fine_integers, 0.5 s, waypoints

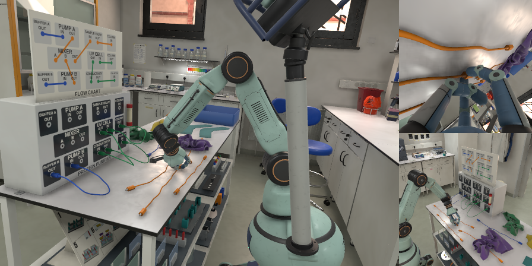R 378 -89 9, 0 -69 -73, 1 -73 69, 20, tips 0 29 102, 12 4 143, -12 4 143. Base. Camera 10 928 455, 27 -93 -25, -95 -29 8
37796,-8856,894,23858,147,-119,1971,0,2881,10187,1163,364,14254,-1206,357,14288,0,0,0

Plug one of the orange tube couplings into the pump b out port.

39219,-5231,9374,23844,2673,836,1485,0,2873,10194,-824,-576,12934,701,-430,13060,24,5,-2
